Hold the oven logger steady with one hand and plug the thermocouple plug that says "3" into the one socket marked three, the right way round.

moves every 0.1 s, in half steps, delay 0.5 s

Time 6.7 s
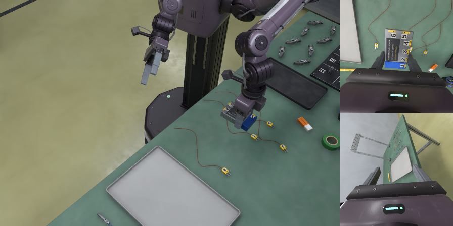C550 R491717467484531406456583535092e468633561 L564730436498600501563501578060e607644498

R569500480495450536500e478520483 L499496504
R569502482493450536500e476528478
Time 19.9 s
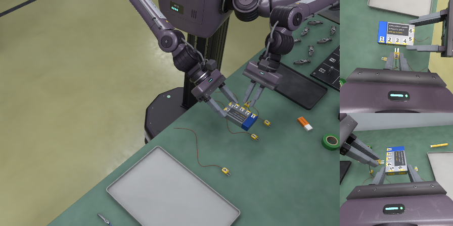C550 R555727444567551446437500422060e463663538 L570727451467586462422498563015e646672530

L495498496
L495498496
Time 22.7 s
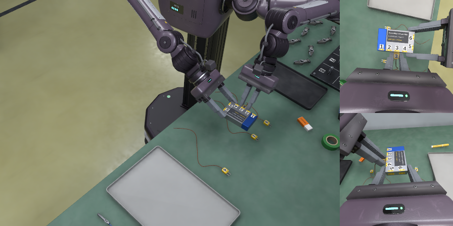C550 R554727444568551447438500421060e463664538 L566727447469588464422498562015e644675519

L503498505
hold
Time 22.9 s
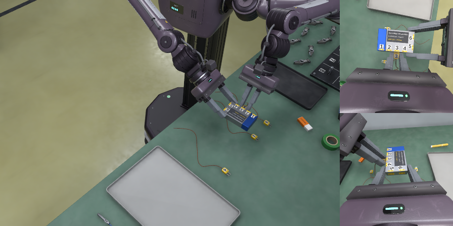C550 R555727444567551447438500422060e463663538 L567727447468588464422498563015e645674521

hold
L501496504
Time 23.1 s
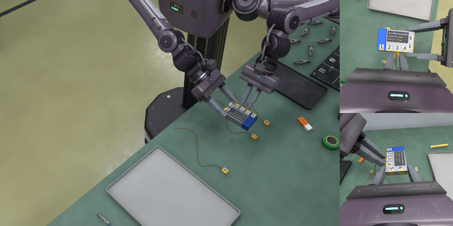C550 R555727444567551446437500422060e463663538 L567727447468587463422498563015e645674521

L499496502500500500510
L499498502500500500506
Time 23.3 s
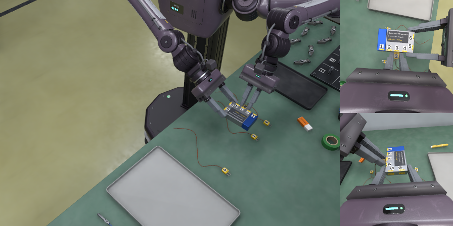C550 R555727444567551446438500422060e463664538 L567727447468587463422499563015e645674522

hold
hold
L499496504
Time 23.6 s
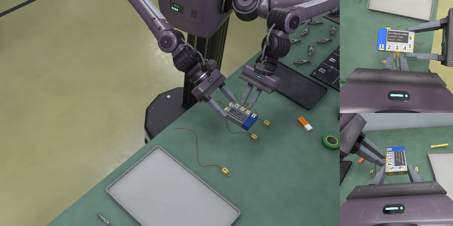C550 R555727444567551446438500422060e463664538 L567727447468587463422499563015e645674522

hold
L499496504
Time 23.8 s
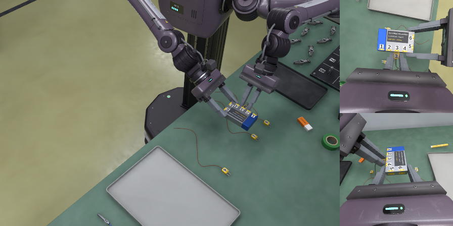C550 R555727444567551446437500422060e463664538 L567727447468587463423499563015e645674522

L504488508
L508476513500500500540
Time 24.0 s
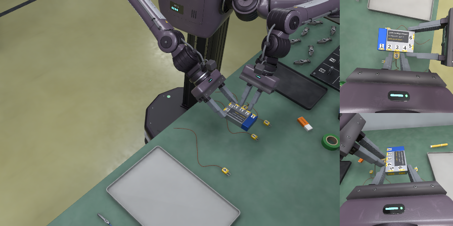C550 R554727444567551446437500422060e463664538 L567727447468587463422499563021e645674522

L514456521501504498540
L518444522499512496540e497470524
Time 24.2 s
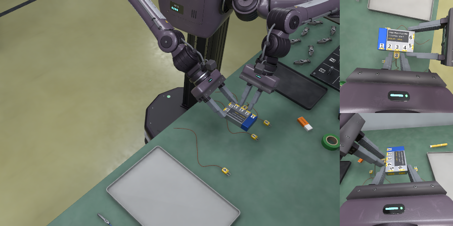C550 R554727444567551446437500422060e463663538 L567727447468587463422499563021e645674522

L509458511499530489540e484448512
L497482495502548482540e476444484
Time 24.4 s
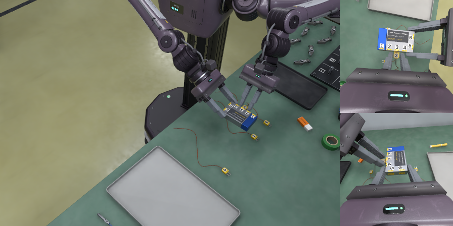C550 R554727444567551446437500422060e463663538 L567726447468587463422499563021e645674522

L490498484502556480540e468454461
L489502482502556480540e466460456
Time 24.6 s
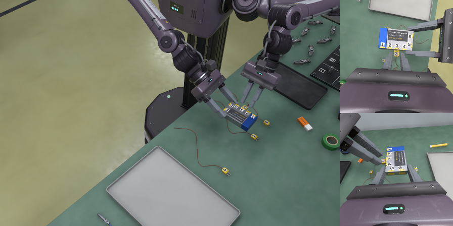C550 R554727444567551446437500422060e463663538 L568724449468587463423499563021e645673523

L490502484500556481500e460454460
L492500487500556481500
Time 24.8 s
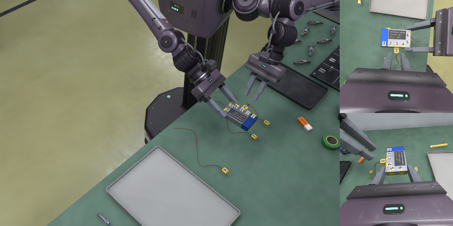C550 R555727444567551446437500422060e463663538 L570717451468588466430502571038e644667527

L493498487500556481500
L492500485500556481500
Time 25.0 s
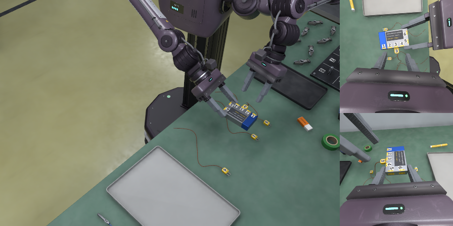C550 R554727444567551446437500422060e463663538 L569717449468591472443505582059e642664525

L493502483500556479500e434454465
L493502481500554479500
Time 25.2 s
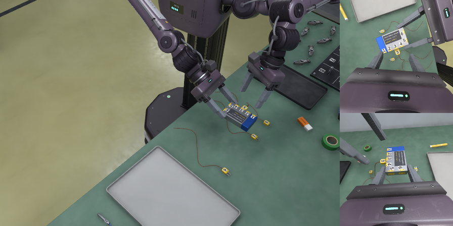C550 R554727444567551446437500422060e463663538 L568717446470594481467509594088e636657519

L495500482500554481500e433466466
L495498484500554481500e437474466
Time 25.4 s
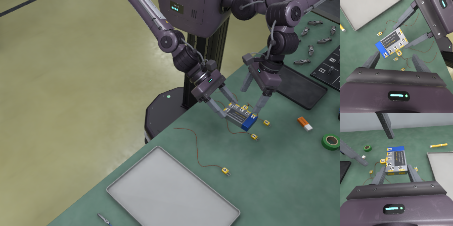C550 R555727444567551446437500422060e463663538 L567717445474596487489510599092e631651515

L496498486499550483500e441480469
L496500486500542485500e449486476
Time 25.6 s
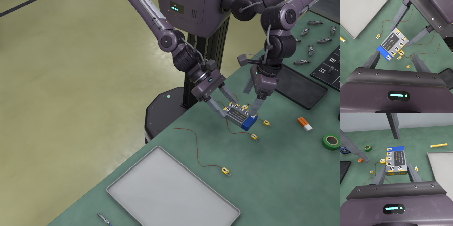C550 R554727444567551446437500422060e463663538 L567718442480598493511509599092e623645512

L499500491499528489500e464494480
L499498497500516494500e479500485
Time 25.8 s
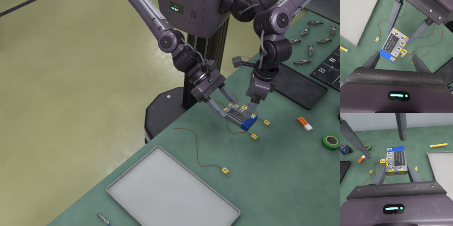C550 R554727444567551446437500422060e463663538 L566718440486599497532507594092e616641509

L499496502499508497500
hold
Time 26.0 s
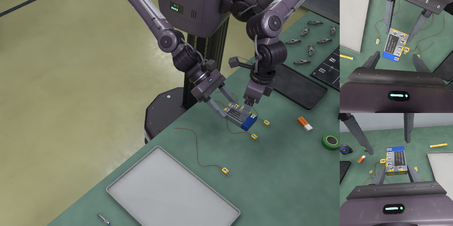C550 R554727444567551446437500422060e463663538 L566718438491600499546505588092e613640507

hold
L499510502500500500492
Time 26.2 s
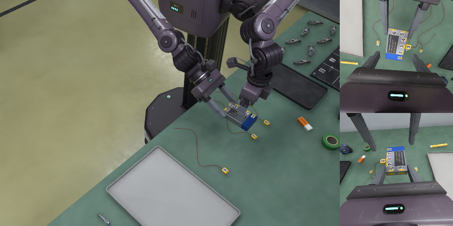C550 R554727444567551446437500422060e463663538 L565719436497600500560502580092e606638504

L497522501
L497536501
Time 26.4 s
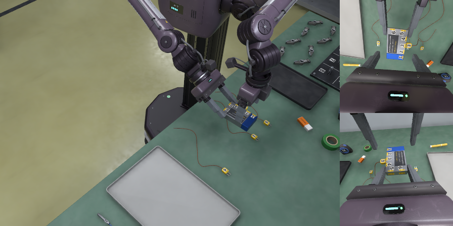C550 R554727444567551446437500422060e463663538 L565718436498600500563501578092e605638503

L496544501497500501500
L497540503
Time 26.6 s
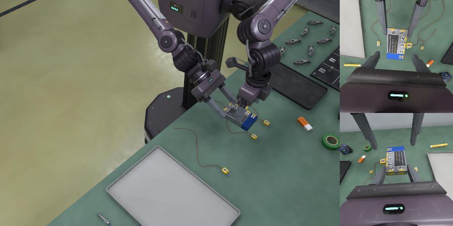C550 R554727444567551446437500422060e463663538 L565718436498600500563502577092e605638503

L497526503
L499510504
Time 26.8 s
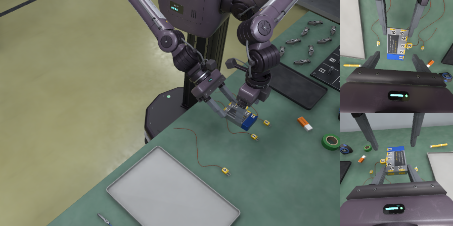C550 R554727444567551446437500422060e463663538 L565720436498600500563501577092e605638503

hold
hold
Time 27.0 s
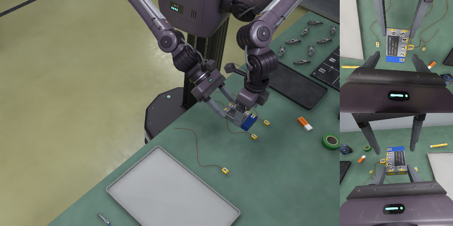C550 R554727444567551446437500422060e463663538 L565725436498600500563501577085e606640501

L499498502500500500460
L499498502500500500460
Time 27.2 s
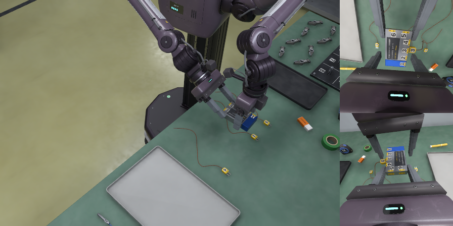C550 R555727444567551446437500422060e463663538 L565730435497600499563502577084e608642500

L499498504500500500460
L499498504500500500460
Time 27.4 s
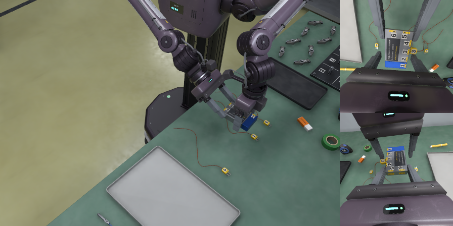C550 R554727444567551446437500422060e463663538 L564730436497600499563502577084e608642499

L499498504500500500473
hold
hold
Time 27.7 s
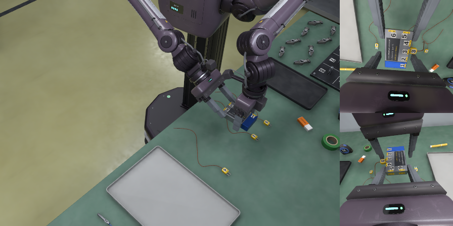C550 R554727444567551446437500422060e463663538 L564730435497600499563502577084e608642499

hold
hold
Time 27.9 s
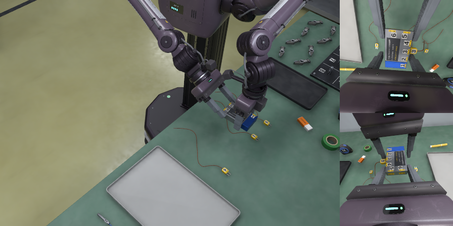C550 R554727444567551446437500422060e463663538 L564730436497600499563502577060e608642499

hold
R501496504500500500522
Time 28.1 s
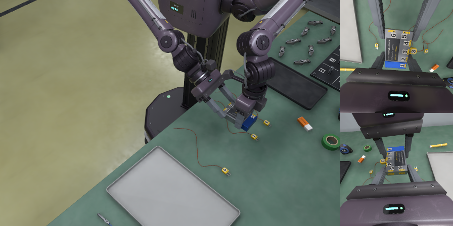C550 R554727444566551446437500423060e463663538 L564730436497600500563502577060e608642499

hold
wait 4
R494498506
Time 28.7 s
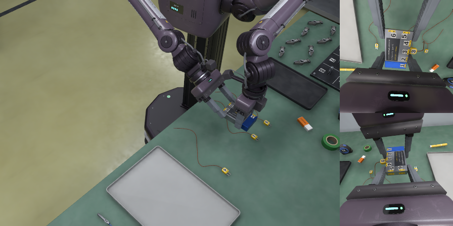C550 R554727444566551446437500423060e463663538 L564730436497600500563502577060e608642499

R490492512
R480484517
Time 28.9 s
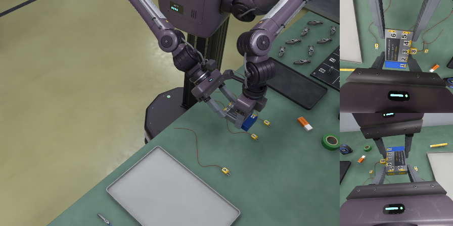C550 R555727444566551446437500423070e463663538 L564730435497600500563502577060e608642499

R468474528
R462468534 L499494504500498500500
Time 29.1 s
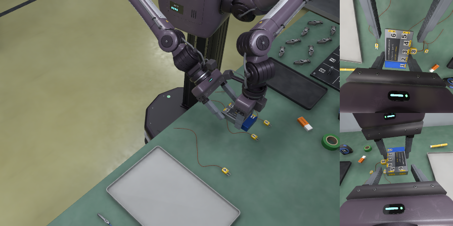C550 R555727444566551446437500423082e463663538 L564730435497600499563502577060e608642499

R460468536 L501490503500492500500
R465474531 L502484501500482500500
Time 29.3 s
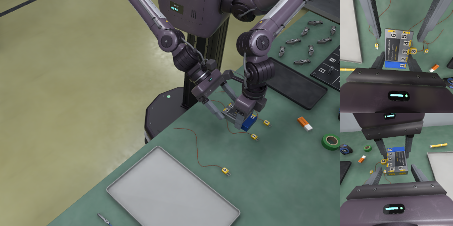C550 R554727445566551446437500423082e462662538 L564730435497600499563502577060e608642499

R478482523 L503478499500470500500
R490490513 L503472497500458500500
